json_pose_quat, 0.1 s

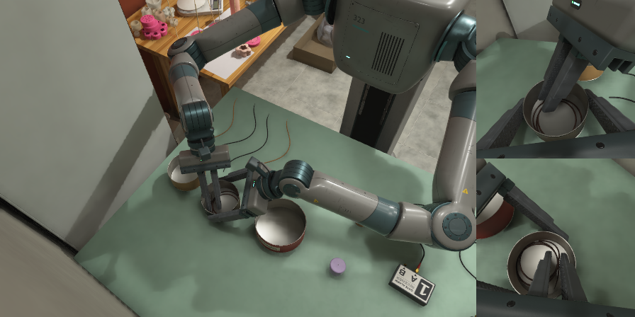R 705 -114 924, 34 37 -86, 73 -68 0, 16. L 687 -112 930, 41 -69 -60, -86 -51 0, 105. Camera 929 278 1783, -37 -42 -83, -65 75 -9
{"right": {"position": [0.705, -0.114, 0.924], "rotation": [0.104, -0.884, -0.387, -0.238], "gripper": 0.016}, "left": {"position": [0.687, -0.112, 0.930], "rotation": [0.222, 0.779, -0.441, 0.387], "gripper": 0.105}}

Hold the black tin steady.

{"right": {"position": [0.704, -0.113, 0.946]}, "left": {"rotation": [0.222, 0.778, -0.440, 0.389], "gripper": 0.099}}
